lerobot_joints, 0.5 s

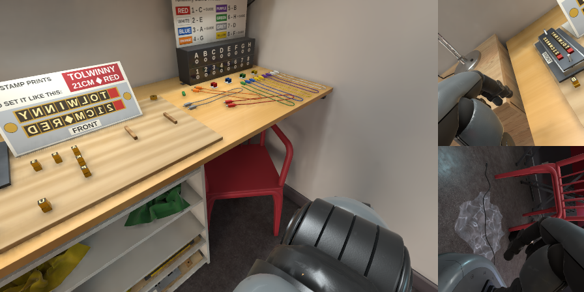R joints -5 57 -103 77 -61 24 -36, -135 -211 358, 0 57 -82, -100 0 0, 24, tips 17 19 124, 26 74 125, 6 44 75, -13 40 66. L joints 64 66 -26 116 69 -102 53, 569 209 1042, 0 0 -100, -100 0 0, 96, tips 17 13 122, 29 -106 123, 6 -107 125, -18 -107 121. Torso joints 470. Base. Head -51 38. Camera 105 -67 1238, 50 -62 -61, -78 -63 0
{"right_j1.pos": -5.4, "right_j2.pos": 56.8, "right_j3.pos": -102.6, "right_j4.pos": 76.9, "right_j5.pos": -61.2, "right_j6.pos": 24.1, "right_j7.pos": -35.9, "right_grip.pos": 25, "right_thumb_x.pos": 16.9, "right_thumb_y.pos": 18.8, "right_thumb_z.pos": 124.0, "right_index_x.pos": 26.0, "right_index_y.pos": 74.1, "right_index_z.pos": 124.9, "right_middle_x.pos": 5.6, "right_middle_y.pos": 43.6, "right_middle_z.pos": 74.5, "right_ring_x.pos": -13.1, "right_ring_y.pos": 40.1, "right_ring_z.pos": 66.4, "left_j1.pos": 64.0, "left_j2.pos": 66.1, "left_j3.pos": -25.8, "left_j4.pos": 116.4, "left_j5.pos": 69.4, "left_j6.pos": -101.5, "left_j7.pos": 52.6, "left_grip.pos": 100, "left_thumb_x.pos": 16.9, "left_thumb_y.pos": 12.6, "left_thumb_z.pos": 122.0, "left_index_x.pos": 29.1, "left_index_y.pos": -106.0, "left_index_z.pos": 123.5, "left_middle_x.pos": 5.6, "left_middle_y.pos": -106.9, "left_middle_z.pos": 124.6, "left_ring_x.pos": -18.0, "left_ring_y.pos": -107.0, "left_ring_z.pos": 121.0, "t1.pos": 469.6, "forward.pos": 0.0, "left.pos": 0.0, "turn_left.pos": 0.0, "pan.pos": -50.9, "tilt.pos": 37.6}

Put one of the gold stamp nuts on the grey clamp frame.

{"right_j1.pos": -4.9, "right_j2.pos": 57.5, "right_j3.pos": -103.2, "right_j4.pos": 78.1, "right_j5.pos": -61.5, "right_j6.pos": 23.7, "right_j7.pos": -35.3, "right_grip.pos": 25, "right_thumb_x.pos": 17.0, "right_thumb_y.pos": 18.6, "right_thumb_z.pos": 124.0, "right_index_x.pos": 26.0, "right_index_y.pos": 74.1, "right_index_z.pos": 124.8, "right_middle_x.pos": 5.6, "right_middle_y.pos": 43.7, "right_middle_z.pos": 74.0, "right_ring_x.pos": -13.3, "right_ring_y.pos": 40.1, "right_ring_z.pos": 65.7, "left_j1.pos": 64.6, "left_j2.pos": 65.9, "left_j3.pos": -25.8, "left_j4.pos": 115.9, "left_j5.pos": 69.6, "left_j6.pos": -101.9, "left_j7.pos": 52.4, "left_grip.pos": 100, "left_thumb_x.pos": 16.8, "left_thumb_y.pos": 12.6, "left_thumb_z.pos": 122.0, "left_index_x.pos": 29.1, "left_index_y.pos": -106.0, "left_index_z.pos": 123.5, "left_middle_x.pos": 5.6, "left_middle_y.pos": -106.9, "left_middle_z.pos": 124.6, "left_ring_x.pos": -18.0, "left_ring_y.pos": -107.0, "left_ring_z.pos": 121.0, "t1.pos": 455.5, "forward.pos": 0.0, "left.pos": 0.0, "turn_left.pos": 0.0, "pan.pos": -50.7, "tilt.pos": 37.6}
